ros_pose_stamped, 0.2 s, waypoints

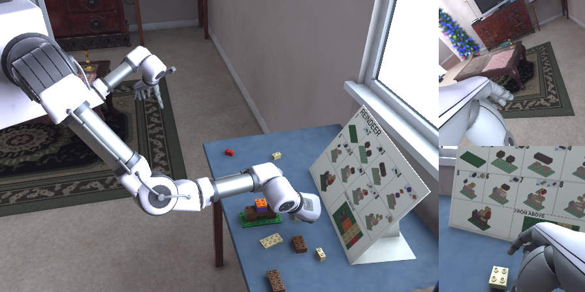R 579 -491 799, 24 45 -86, 83 -56 -7, 41, tips 15 8 124, 24 84 126, 5 43 74, -11 40 66, -27 37 60. L 520 273 864, 12 1 -99, 4 -100 0, 96, tips 15 12 123, 26 -105 124, 5 -106 125, -16 -106 122, -40 -102 103. Base. Camera -128 -1023 1664, 49 64 -59, 79 -61 -2
right_pose: {position: {x: 0.5789, y: -0.4908, z: 0.7986}, orientation: {x: -0.856, y: -0.444, z: -0.217, w: 0.152}}
right_gripper: {position: 0.0411}
right_thumb: {thumb_x: 0.0154, thumb_y: 0.0075, thumb_z: 0.1245}
right_index: {index_x: 0.0238, index_y: 0.0838, index_z: 0.1255}
right_middle: {middle_x: 0.0050, middle_y: 0.0434, middle_z: 0.0743}
right_ring: {ring_x: -0.0113, ring_y: 0.0402, ring_z: 0.0656}
right_little: {little_x: -0.0270, little_y: 0.0375, little_z: 0.0596}
left_pose: {position: {x: 0.5196, y: 0.2727, z: 0.8645}, orientation: {x: -0.998, y: -0.021, z: -0.062, w: 0.001}}
left_gripper: {position: 0.0960}
left_thumb: {thumb_x: 0.0150, thumb_y: 0.0120, thumb_z: 0.1231}
left_index: {index_x: 0.0259, index_y: -0.1054, index_z: 0.1244}
left_middle: {middle_x: 0.0050, middle_y: -0.1062, middle_z: 0.1253}
left_ring: {ring_x: -0.0161, ring_y: -0.1064, ring_z: 0.1217}
left_little: {little_x: -0.0397, little_y: -0.1021, little_z: 0.1032}
base: {forward: 0.0000, left: 0.0000, turn_left: 0.000}

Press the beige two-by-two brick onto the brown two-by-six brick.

right_pose: {position: {x: 0.5892, y: -0.4832, z: 0.7876}, orientation: {x: -0.856, y: -0.445, z: -0.217, w: 0.152}}
right_gripper: {position: 0.0364}
right_thumb: {thumb_x: 0.0154, thumb_y: 0.0102, thumb_z: 0.1245}
right_index: {index_x: 0.0238, index_y: 0.0788, index_z: 0.1255}
right_middle: {middle_x: 0.0050, middle_y: 0.0434, middle_z: 0.0744}
right_ring: {ring_x: -0.0114, ring_y: 0.0402, ring_z: 0.0657}
right_little: {little_x: -0.0271, little_y: 0.0375, little_z: 0.0597}
left_pose: {position: {x: 0.5201, y: 0.2730, z: 0.8647}, orientation: {x: -0.998, y: -0.021, z: -0.063, w: 0.001}}
